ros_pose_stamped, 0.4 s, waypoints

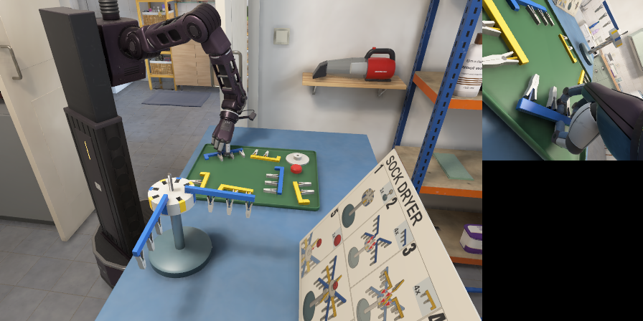R 75 -526 4, -18 19 -96, -83 -56 4, 2, tips 13 26 91, 22 45 91, 6 36 55, -8 33 50, -17 33 45. Base. Camera -593 -1216 556, 64 57 -52, 66 -75 -1
pose: {position: {x: 0.0750, y: -0.5256, z: 0.0039}, orientation: {x: -0.875, y: 0.467, z: 0.125, w: 0.044}}
gripper: {position: 0.0020}
thumb: {thumb_x: 0.0135, thumb_y: 0.0259, thumb_z: 0.0906}
index: {index_x: 0.0220, index_y: 0.0445, index_z: 0.0910}
middle: {middle_x: 0.0057, middle_y: 0.0365, middle_z: 0.0553}
ring: {ring_x: -0.0078, ring_y: 0.0335, ring_z: 0.0505}
little: {little_x: -0.0174, little_y: 0.0329, little_z: 0.0452}
base: {forward: 0.0000, left: 0.0000, turn_left: 0.000}

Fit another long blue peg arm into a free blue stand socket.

pose: {position: {x: 0.0600, y: -0.5389, z: 0.0639}, orientation: {x: -0.904, y: 0.405, z: 0.137, w: 0.013}}
gripper: {position: 0.0004}
thumb: {thumb_x: 0.0166, thumb_y: 0.0290, thumb_z: 0.0886}
index: {index_x: 0.0161, index_y: 0.0407, index_z: 0.0884}
middle: {middle_x: 0.0057, middle_y: 0.0375, middle_z: 0.0534}
ring: {ring_x: -0.0079, ring_y: 0.0336, ring_z: 0.0493}
little: {little_x: -0.0174, little_y: 0.0339, little_z: 0.0432}
base: {forward: 0.0003, left: 0.0005, turn_left: 0.000}
